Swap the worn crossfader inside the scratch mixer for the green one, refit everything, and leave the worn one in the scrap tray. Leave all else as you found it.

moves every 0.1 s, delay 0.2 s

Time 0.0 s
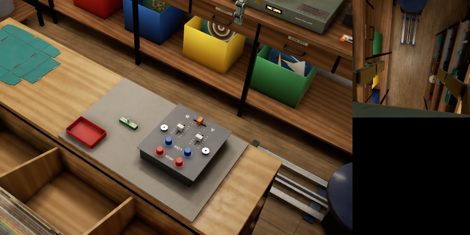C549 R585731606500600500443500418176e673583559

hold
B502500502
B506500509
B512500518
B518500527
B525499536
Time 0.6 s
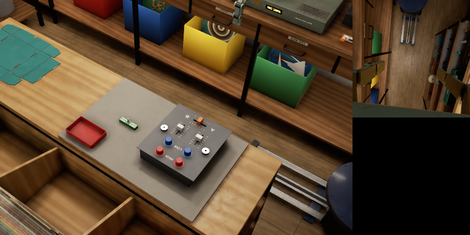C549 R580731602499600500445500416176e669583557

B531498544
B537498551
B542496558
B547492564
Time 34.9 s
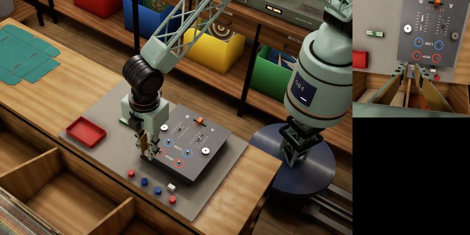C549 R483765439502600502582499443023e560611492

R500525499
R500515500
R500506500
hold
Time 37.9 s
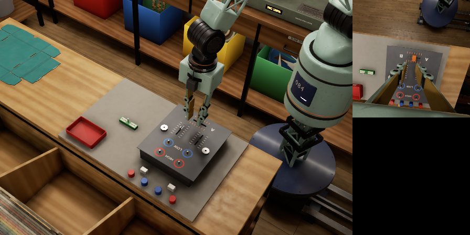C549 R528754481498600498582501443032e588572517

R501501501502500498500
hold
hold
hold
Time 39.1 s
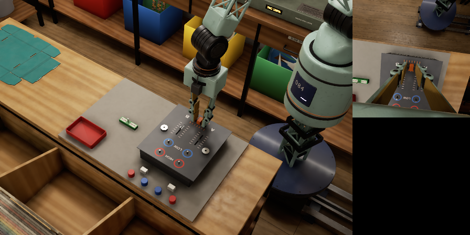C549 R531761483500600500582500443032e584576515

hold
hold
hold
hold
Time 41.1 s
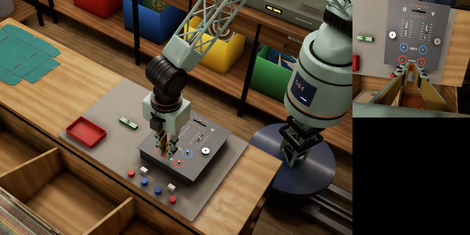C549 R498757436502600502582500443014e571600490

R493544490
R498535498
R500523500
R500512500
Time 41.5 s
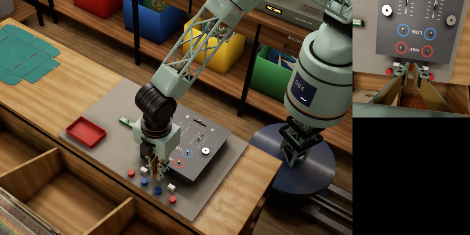C549 R494775430501600501582500443014e564613484

hold
hold
hold
R500501500500500500514
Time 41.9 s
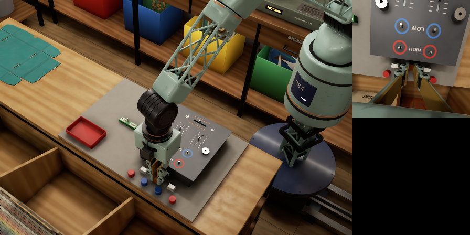C549 R494777430500600500582500443014e563614484

hold
hold
hold
R500492500
R500478500500501500500
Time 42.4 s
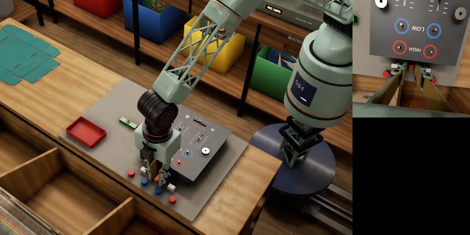C549 R494777430500600500582500443029e563614483

R503463502500506500512
R506453503500514500500
R510459505500523500500
R514474507500532499500
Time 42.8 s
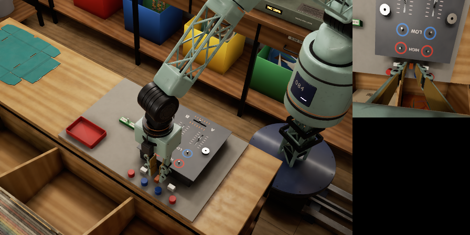C549 R495763431500600500576500435041e568605487

R516490508500537499500
R517497508501538499500
R517499508501538499500
R516500508501538499500
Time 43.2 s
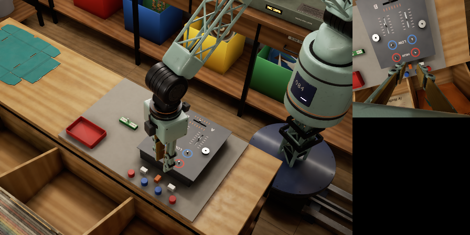C549 R501756434499600500533500406040e574597491

R517500509500538499500
R517500508500537499500
R517501508500537499500
R516500508501538499500
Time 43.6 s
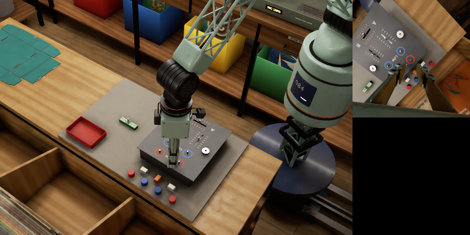C549 R508756437499600500483500401040e578592492

R516499509501538499500
R517500509500538500500
R517500509500538500500
R517499508500538499500
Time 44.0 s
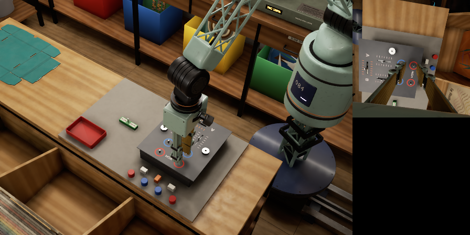C549 R515756440500600500433500426040e582588494

R516500508500537499500
R517500509501537499500
R517499509501538499500
R517500508500538499500
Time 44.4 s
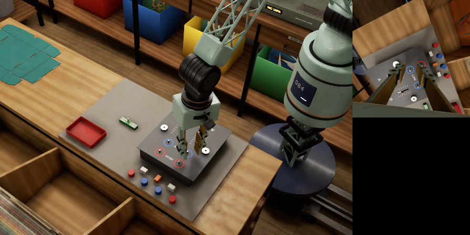C549 R522756444499600500403499474040e586584496

R518500509500538499500
R517500508500537499500
R514502507501532499500
R511505506501524499500
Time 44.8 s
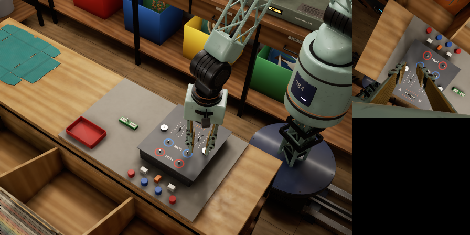C549 R531756448500600499407500538040e589581497

R507506503501515500500
R503503501500506500500
hold
hold
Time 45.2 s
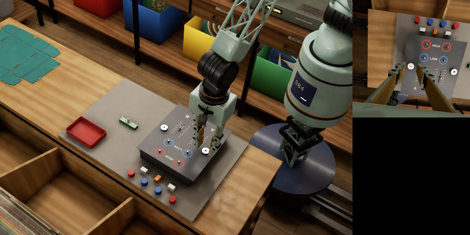C549 R534758449499600500420500560040e590580497

hold
R500509500
R500516501500500500460
R500513500
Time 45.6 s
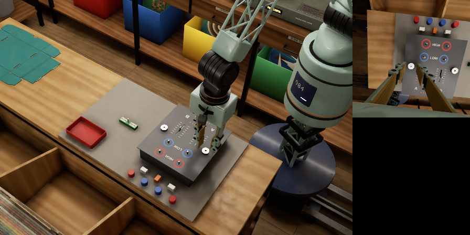C549 R534758449500600500419500559040e589581497

R500503500500500500500
hold
hold
hold
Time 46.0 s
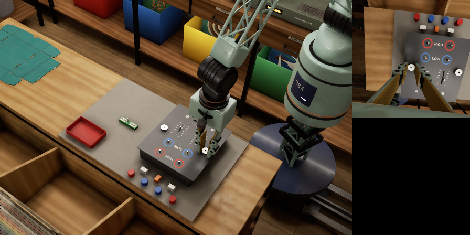C549 R534762450500600500420500559025e588583495

R499500500500497500500
R499500500500483500500
R499500500500467500500
R499500500500460500500
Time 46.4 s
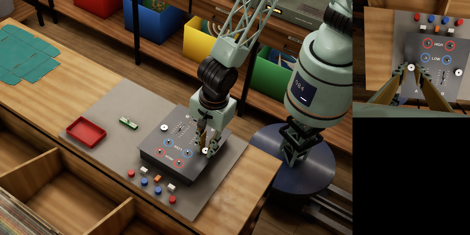C549 R534762450500600500414500551025e588583495

R499500500500459500500
R499500500500459500500
R499500500500459500500
R499500500500459500500
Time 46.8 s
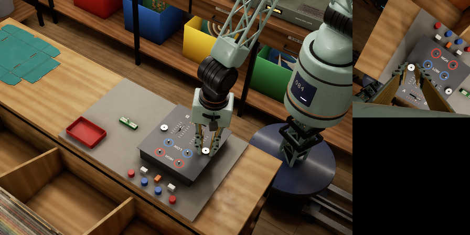C549 R534762450500600500400500500025e588583495

R499500500500458500500
R499500500500458500500
R499500500500459500500
R499500500500459499500
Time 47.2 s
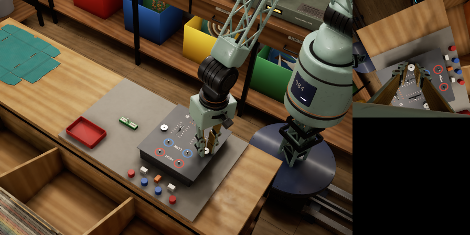C549 R534762450500600500418500442025e588583495

R499500500500459499500
R499500500500459500500
R500500500500458501500
R500500500500458501500
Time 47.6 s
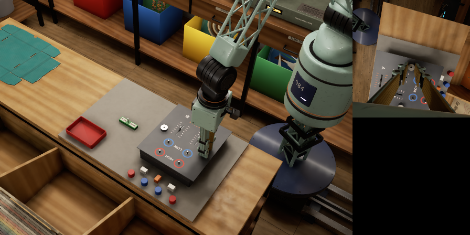C549 R534762450501600500473500404025e587583496

R500500500500459500500
R500500500500459500500
R500500500500459500500
R500500500500460500500
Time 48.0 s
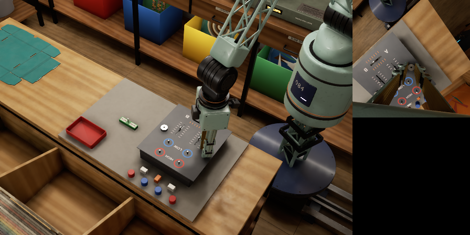C549 R534762450500600500535500406025e588583495

R500500500500460500500
R500500500500459500500
R499500500500459500500
R499500500500459500500
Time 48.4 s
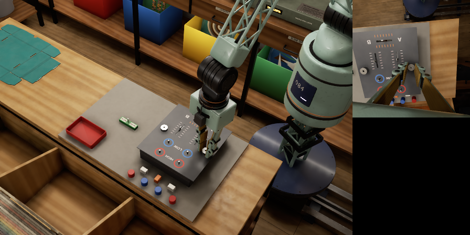C549 R534762450500600500578500438025e588583495

R499500500500460500500
R500500500500460500500
R499500500500459500500
R499500500500459500500
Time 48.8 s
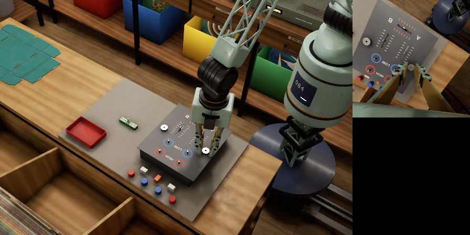C549 R534762449500600500600500495025e588583495

R499500500500459500500
R499500500500460500500
R499500500500460500500
R499500500500459499500
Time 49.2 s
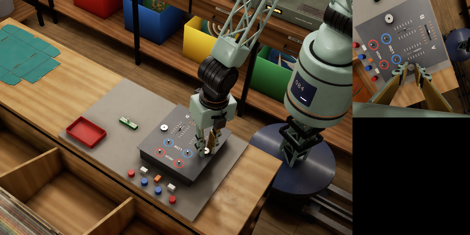C549 R534762450500600500580500560025e588583495

R499500500500459499500
R499500500500460500500
R499500500501460501500
R499500500500459501500
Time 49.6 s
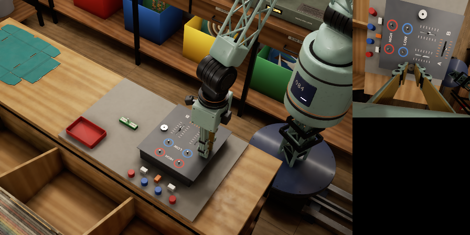C549 R534762450501600500531500595025e587583496

R499500500500459500500
R499500500500459500500
R499500500500464500500
R499500500500480500500
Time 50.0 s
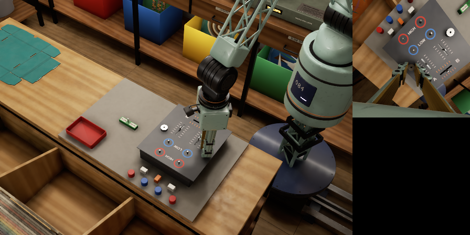C549 R534762450501600500477500597025e588583495

hold
hold
R500500500500500500500
hold
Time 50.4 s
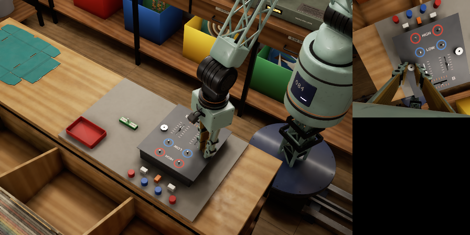C549 R534762450501600501453500588025e588583495

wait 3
R500500500500517501510
R499500500500533501508
R499500500499540500500
R499500500499540500500
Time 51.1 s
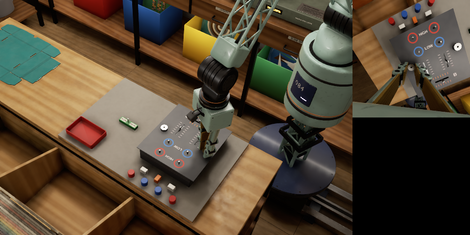C549 R534762450500600501475499597034e588583495

R500500500500540500500
R501500500500541500500
R500500500500541500500
R500499500500541500500
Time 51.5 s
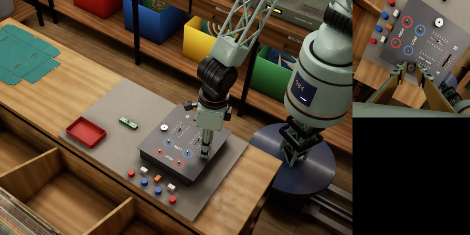C549 R534762450500600500536500593033e588583496

R500500499500540500500
R500500500500540500500
R500500500500541500500
R500500500500541500500
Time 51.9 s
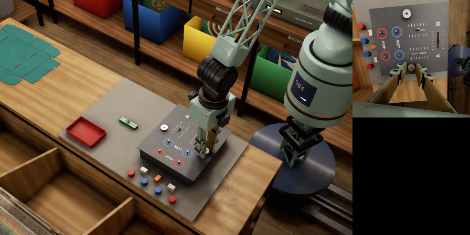C549 R534762450500600500587500549033e588583496

R500500500500540500500
R500500500500540500500
R500500500500541500500
R500500500500541500500
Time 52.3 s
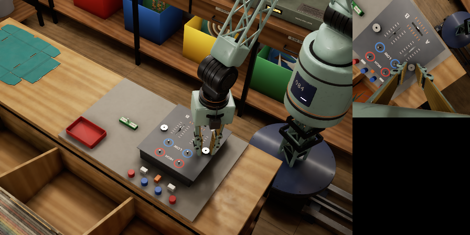C549 R534762450500600500599500489033e588583496

R500500500500540500500
R500500500500540500500
R500500500500540500500
R500500500500541500500
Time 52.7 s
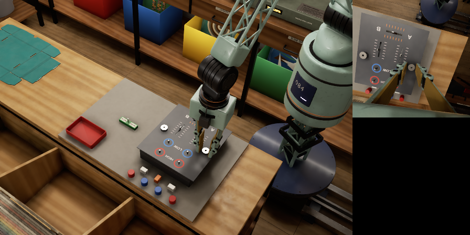C549 R534762450500600500580500440033e588583496

R500500500500541500500
R500500500500540500500
R500500500500540500500
R500500500500541500500
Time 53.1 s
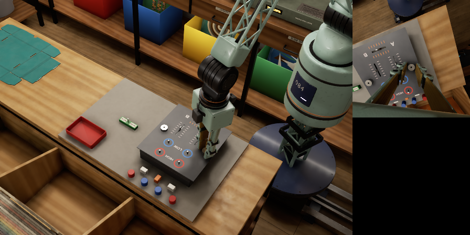C549 R534762450500600500523500403033e588583496

R500500500500541500500
R500500500500540500500
R500500500500540500500
R500500500500541500500
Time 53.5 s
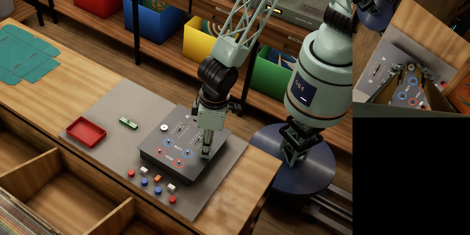C549 R534762450500600500470500405033e588583495

R500500500500541500500
R500500500500540500500
R500500500500540500500
R500500500500541500500
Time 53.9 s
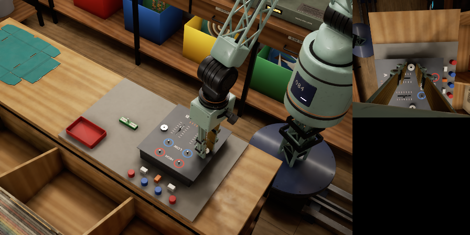C549 R534762450500600500416500446033e588583495

R500500500500541500500
R500500500500540500500
R500500500500540500500
R500500500500541500500
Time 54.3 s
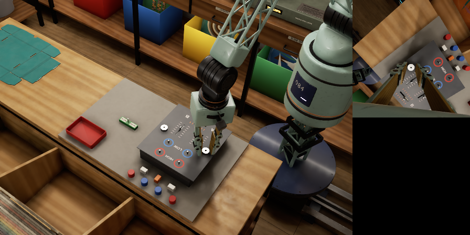C549 R534762450500600500400500497033e588583495

R500500500500541500500
R500500500500533500467
R500500500500503500500
R501500500500473500500
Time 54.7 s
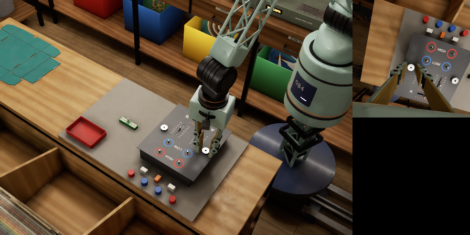C549 R534762450500600500415500552033e588583496

R501500500500460500500
R500500500500459500500
R500500500500459500500
R500500500500459500500
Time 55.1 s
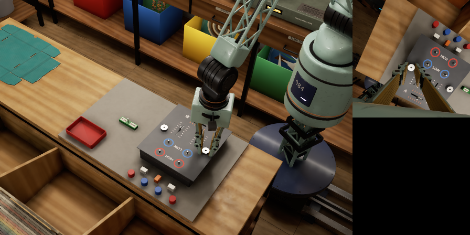C549 R534762449500600500400500506024e588583495

R499500500500460500500
R499500500500460500500
R499500500500459500500
R499500500500459500500
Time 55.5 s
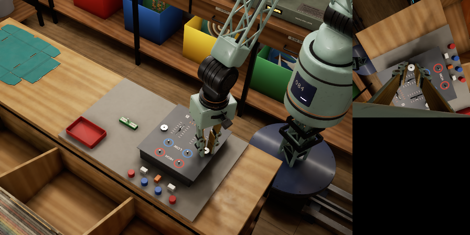C549 R534762449500600500415500447024e588583495

R499500500500459500500
R499500500500460499500
R499500500500460499500
R499500500500459500500
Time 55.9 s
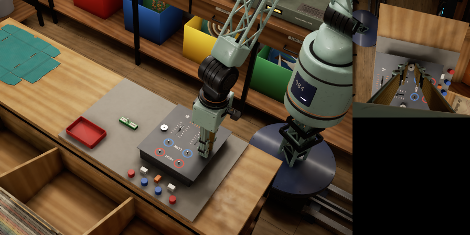C549 R534762450501600500469500405024e588583496

R499500500500459501500
R499500500500459501500
R499500500500460500500
R499500500500460500500
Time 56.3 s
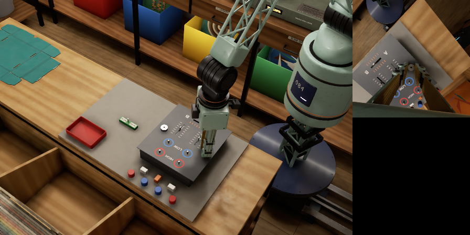C549 R534762450501600500530500405024e588583496

R499500500500459500500
R499500500500459500500
R499500500499459500500
R499500500499460500500
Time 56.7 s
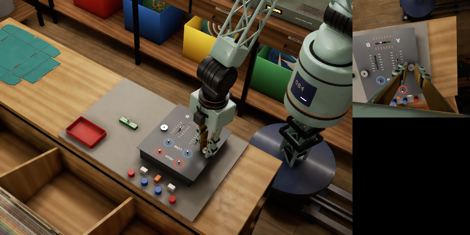C549 R534762450501600501574500433024e588583495

R499500500500460500500
R499500500500459500500
R499500500500459500500
R500500500500460500500
